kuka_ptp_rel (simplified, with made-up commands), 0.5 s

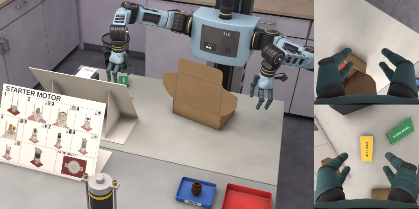R joints 118 56 -111 83 -76 94 32, 519 -350 121, 0 0 -100, -99 13 0, 82, tips 19 -49 131, 19 49 131, -19 49 131, -19 -49 131. L joints 100 58 -78 92 101 -108 -111, 483 296 158, -2 -8 -100, 84 54 -6, 65, tips 19 41 131, 19 -41 131, -19 -41 131, -19 40 131. Torso joints 601. Base. Camera 2009 495 1124, -76 -33 -56, -42 91 3

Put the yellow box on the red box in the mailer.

R: PTP_REL {A1 -7.37, A2 1.77, A3 -2.05, A4 3.67, A5 -3.60, A6 -9.17, A7 1.54}
R: GRIP(69.5)
R: SET_thumb({thumb_x 0.0, thumb_y 6.8, thumb_z 0.0})
R: SET_index({index_x 0.0, index_y -8.1, index_z 0.0})
R: SET_middle({middle_x 0.0, middle_y -6.5, middle_z 0.0})
R: SET_ring({ring_x 0.0, ring_y 8.1, ring_z 0.0})
L: GRIP(65.1)
